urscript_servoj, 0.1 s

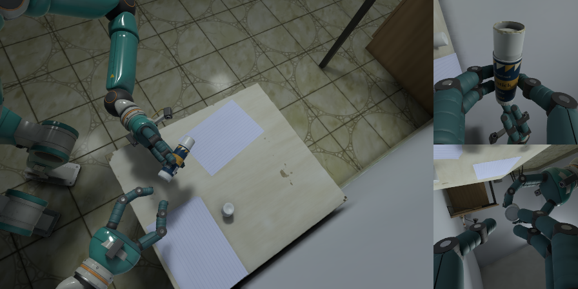R joints 54 58 -17 126 91 -32 -113, 522 -38 128, 32 93 -19, -92 35 17, 24, tips 0 -21 145, 12 23 147, -12 17 146. L joints 58 61 -52 129 -73 -40 -79, 538 52 127, 77 -59 24, -30 1 96, 22, tips 0 20 146, 12 -18 146, -12 -19 145. Torso joints 122. Camera 595 -146 697, 4 42 -91, 97 21 14
servoj([0.9502, 1.0160, -0.2902, 2.1915, 1.5869, -0.5647, -1.9671]) # right
rq_move(206) # right
set_thumb([0.000, -0.021, 0.145]) # right
set_index([0.012, 0.023, 0.147]) # right
set_middle([-0.012, 0.017, 0.146]) # right
servoj([1.0156, 1.0606, -0.9050, 2.2536, -1.2662, -0.7066, -1.3707]) # left
rq_move(210) # left
set_thumb([0.000, 0.020, 0.146]) # left
set_index([0.012, -0.018, 0.146]) # left
set_middle([-0.012, -0.019, 0.145]) # left
set_torso([0.122])

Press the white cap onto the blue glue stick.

servoj([1.0666, 1.0503, -0.3622, 2.1702, 1.3520, -0.6349, -1.6871]) # right
rq_move(143) # right
set_thumb([0.000, -0.039, 0.145]) # right
set_index([0.012, 0.039, 0.146]) # right
set_middle([-0.012, 0.037, 0.146]) # right
servoj([1.0347, 1.1492, -0.8896, 2.2039, -1.3574, -0.6209, -1.3188]) # left
rq_move(241) # left
set_thumb([0.000, -0.007, 0.132]) # left
set_index([0.012, 0.003, 0.136]) # left
set_middle([-0.012, 0.006, 0.134]) # left
